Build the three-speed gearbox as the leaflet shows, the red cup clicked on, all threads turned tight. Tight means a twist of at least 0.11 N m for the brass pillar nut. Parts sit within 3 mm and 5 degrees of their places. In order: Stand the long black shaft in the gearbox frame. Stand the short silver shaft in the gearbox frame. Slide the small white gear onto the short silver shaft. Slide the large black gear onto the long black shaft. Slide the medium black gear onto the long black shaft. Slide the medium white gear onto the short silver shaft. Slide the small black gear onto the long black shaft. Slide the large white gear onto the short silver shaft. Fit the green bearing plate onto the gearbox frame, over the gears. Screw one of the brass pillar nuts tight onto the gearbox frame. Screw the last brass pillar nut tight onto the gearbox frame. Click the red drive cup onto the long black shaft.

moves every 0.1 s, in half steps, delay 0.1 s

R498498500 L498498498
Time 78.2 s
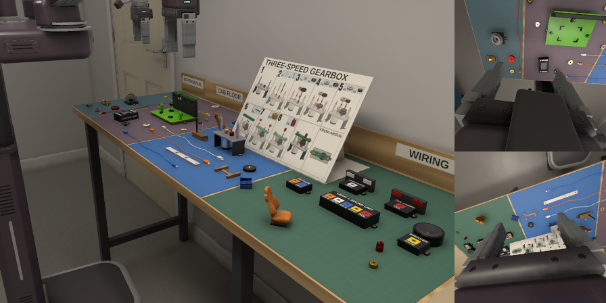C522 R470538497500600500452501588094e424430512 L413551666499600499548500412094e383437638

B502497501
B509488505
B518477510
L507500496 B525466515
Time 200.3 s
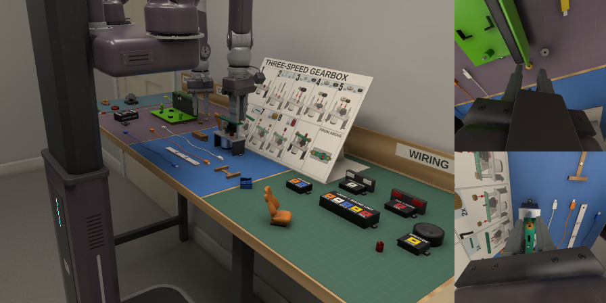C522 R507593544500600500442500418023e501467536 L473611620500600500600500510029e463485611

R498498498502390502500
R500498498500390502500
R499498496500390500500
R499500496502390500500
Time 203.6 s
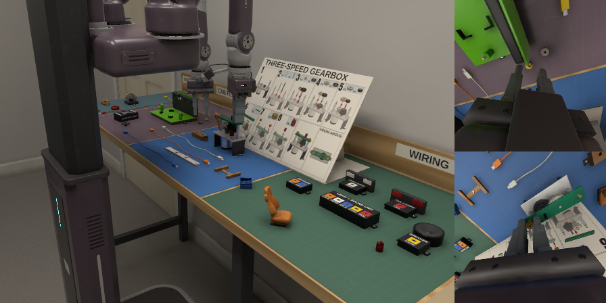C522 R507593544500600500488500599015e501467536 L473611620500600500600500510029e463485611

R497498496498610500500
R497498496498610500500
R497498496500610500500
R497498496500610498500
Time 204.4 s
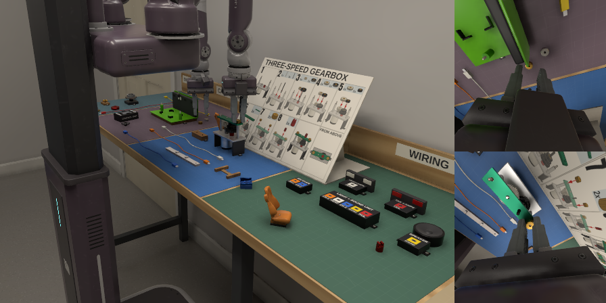C522 R507593544500600500600500505015e501467536 L473611620500600500600500510029e463484611

R499498496500542498500
hold
hold
R499498496498498500510
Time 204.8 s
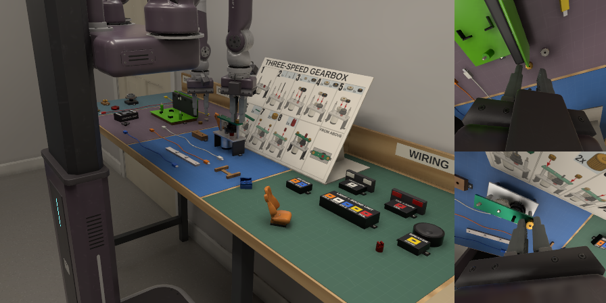C522 R507593544500600501594500466014e501467535 L473611620500600500600500510029e463485611

R499498496498498500508
hold
hold
R500500498502492500500
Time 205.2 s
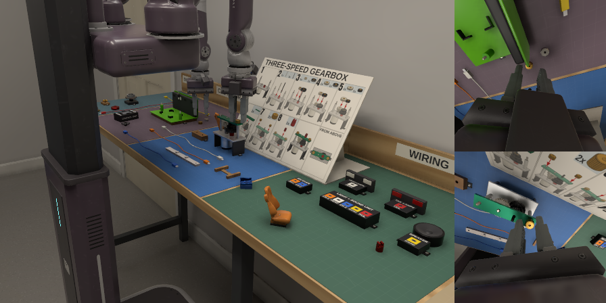C522 R507593544500600500594500466022e502467536 L473611620500600500600500510029e463485611

R500500498502454500500
R498498498500414500500
R498498498500396500500
R500498498500388500500
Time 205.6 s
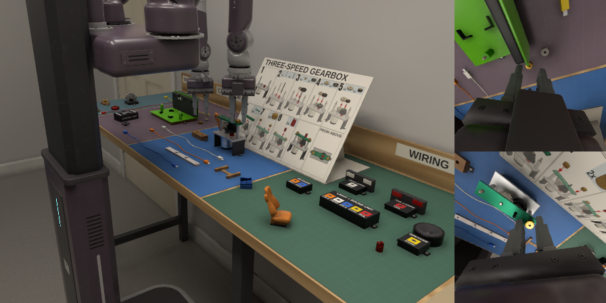C522 R507593544500600500600500498022e501467536 L473611620500600500600500510029e463485611

R500498498500390500500
R498498498500390502500
R498500498500390502500
R500500498500390502500
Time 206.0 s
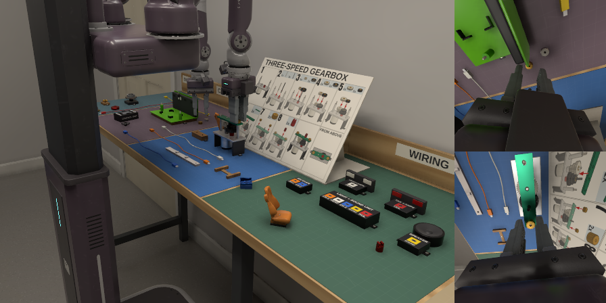C522 R507593544500600500569500572022e501467536 L473611620500600500600500510029e463485611

R500498498502392500500
R500498498502390500500
R498498498500392500500
R498500498500392502500
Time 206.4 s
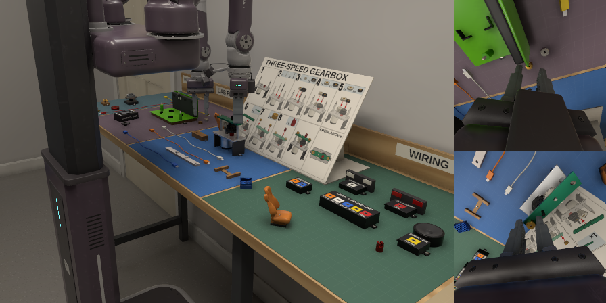C522 R507593544500600501494500600022e501467535 L473611620500600500600500510029e463485611

R498500498500390502500
R500498498500388500500
R500498498500392500500
R498500498500392500500
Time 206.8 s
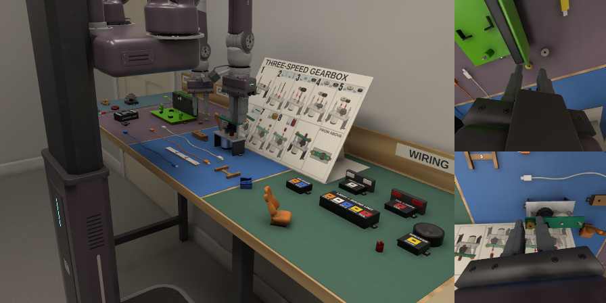C522 R507593544500600500422500563022e500467535 L473611620500600500600500510029e463485611

R498498498502390502500
R498498498500390502500
R500500498500392500500
R500500498502390500500
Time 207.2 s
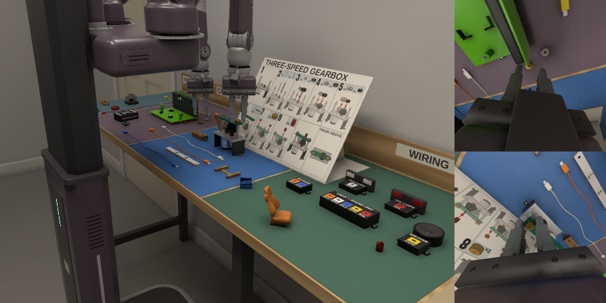C522 R507593544499600500401499487022e502467537 L473611620500600500600500510029e463485611

R500498498502390500500
R498498498500392500500
R498498498500392500500
R500498498502390500500
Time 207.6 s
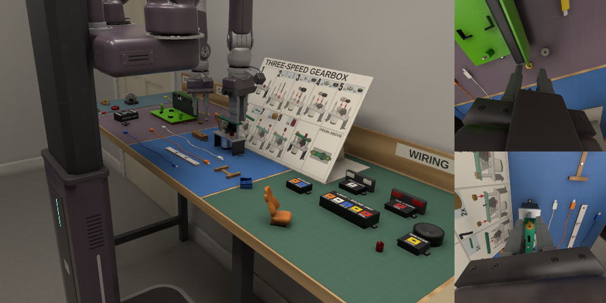C522 R507593544500600500443500418022e502467536 L473611620500600500600500510029e463485611

R500498498502390500500
R500498498500390500500
R497500496500390500500
R497500496500398502500
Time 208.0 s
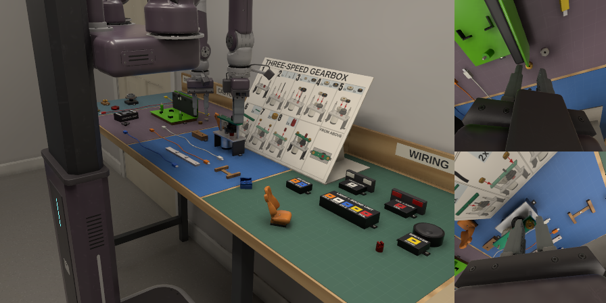C522 R507593544500600500521500402022e501467536 L473611620500600500600500510029e463485611

R500498498502438502500
R500498498502476500500
hold
R498498498500502500478
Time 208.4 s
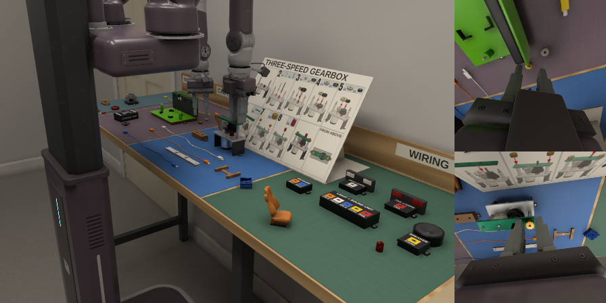C522 R507593544500600500565500424022e501467536 L473611620500600500600500510029e463485611

hold
hold
hold
R500500498500508500500
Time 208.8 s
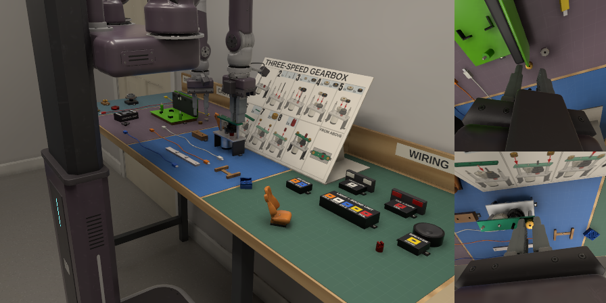C522 R507593544500600500565500424014e501467536 L473611620500600500600500510029e463485611

R500500498500542500500
R500500498500578498500
R500500498498598498500
R500500498498602500500
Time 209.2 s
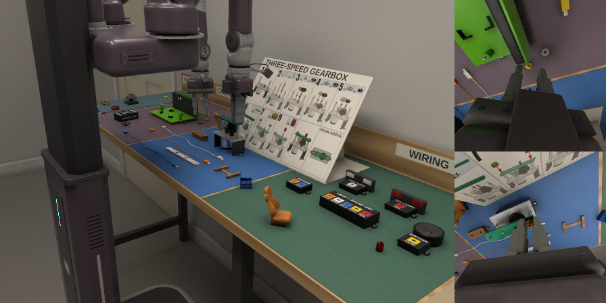C522 R507593544500600501531500405014e501467536 L473611620500600500600500510029e463485611

R500500498500602500500
R499500496500600498500
R501500496498598498500
R501500496498600500500
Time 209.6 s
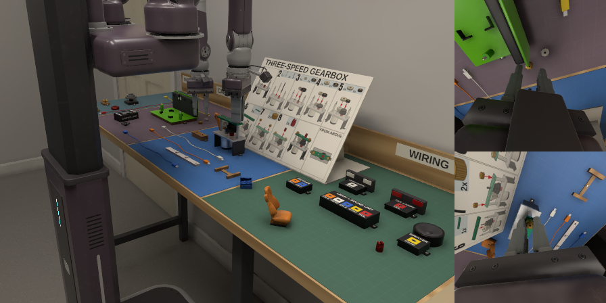C522 R507593544500600501457501410014e501467536 L473611620500600500600500510029e463485611

R501500496498600500500
R501500496498598500500
R499500494500600500500
R499500494500600500500
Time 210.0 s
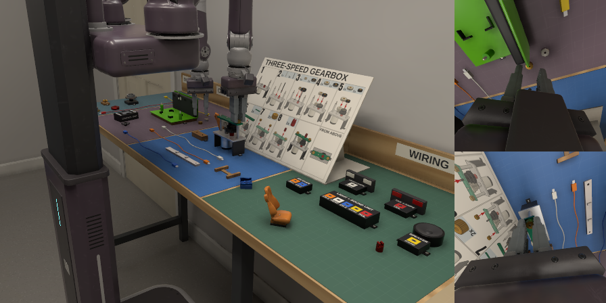C522 R507593544500600500407500464014e502467537 L473611620500600500600500510029e463485611

R499500494498598500500
R499500494498598500500
R499500494498600500500
R499500494498600500500
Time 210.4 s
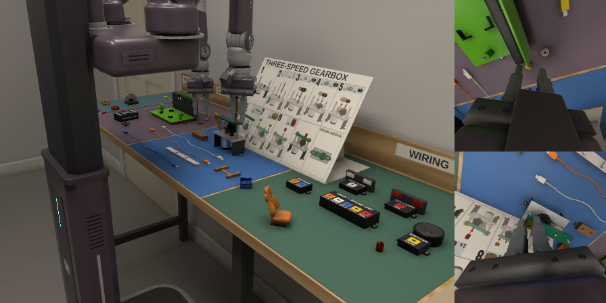C522 R507593544500600501407500537014e502467537 L473611620500600500600500510029e463485611

R499500494498600500500
R497500495500600500500
R497500495500600500500
R497500495500598500500
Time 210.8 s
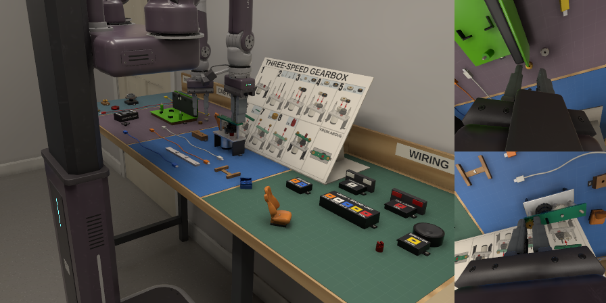C522 R507593544500600500457500590014e501467536 L473611620500600500600500510029e463484611

R497500495500588500500
R497500495498576500500
R497500496498572500500
R499500496500572500500
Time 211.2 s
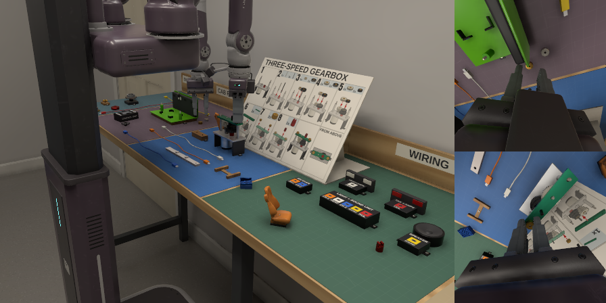C522 R507593544500600500518500598015e501467536 L472611620500600500600500510029e463485611

R499500496500572498500
R499500496500566498500
R499500496500542500500
hold
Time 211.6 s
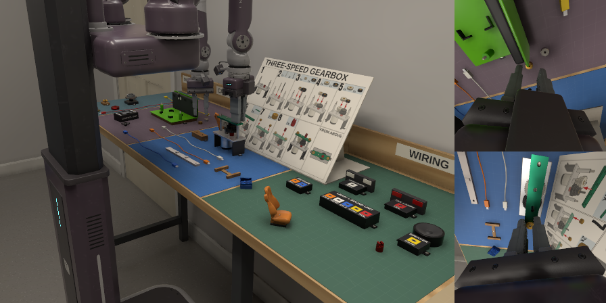C522 R507593544500600500563500578015e501467536 L473611620500600500600500510029e463485611

R499500496500502500500
hold
R499500496500504500500
R499500496500522500500
